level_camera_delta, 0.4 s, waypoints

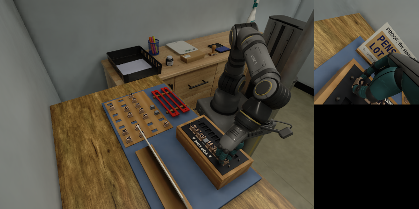R 188 455 285, -1 100 0, -88 -1 -48, 0, tips 18 27 104, 17 52 105, 4 28 69. Base. Camera 550, -1 65 76, 100 1 0

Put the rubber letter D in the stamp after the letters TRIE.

R500499500500500501520t507483499i499515499m500500500 B500500500
